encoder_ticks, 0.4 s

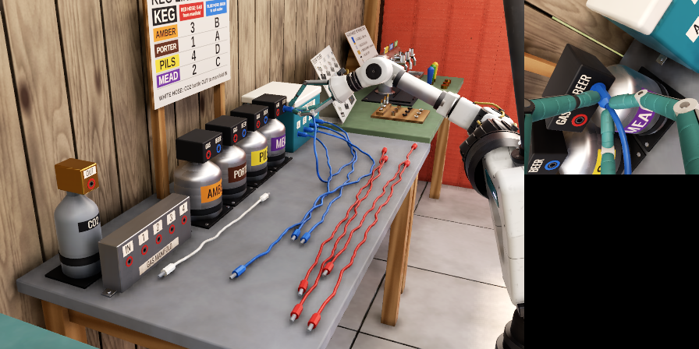R joints 142 108 -103 91 -94 53 -8, 607 -696 183, 85 -16 -51, -50 10 -86, 12, tips 0 -22 200, 7 -1 194, -8 -1 194. Torso joints 155. Base. Camera 358 980 643, 19 -91 -37, -98 -21 0
3667,3273,874,3084,982,2645,1958,12,0,-22,200,7,-1,194,-8,-1,194,155,0,0,2048

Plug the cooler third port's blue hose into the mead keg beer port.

3665,3279,879,3093,981,2644,1960,22,0,-22,200,-13,-10,185,12,-8,185,156,0,0,2048
